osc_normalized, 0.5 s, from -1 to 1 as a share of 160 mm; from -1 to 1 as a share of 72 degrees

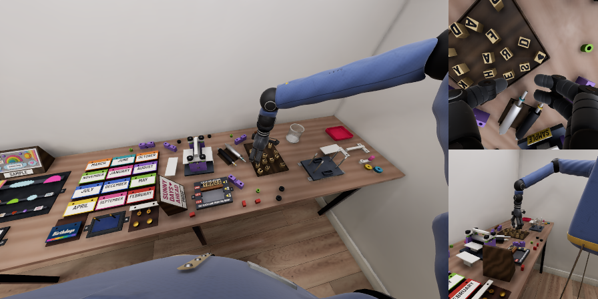R 701 -76 91, 0 0 -100, -96 29 0, 46, tips 0 -40 166, 15 27 160, -15 30 161. Base. Camera 135 9 755, 66 12 -74, 18 -98 0

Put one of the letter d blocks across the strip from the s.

[0.545, -0.587, -0.129, 0.003, -0.001, 0.311, 0.68, 0.000, 0.062, -0.014, 0.000, -0.014, 0.001, 0.000, -0.037, 0.002, 0.000, 0.000, 0.000]
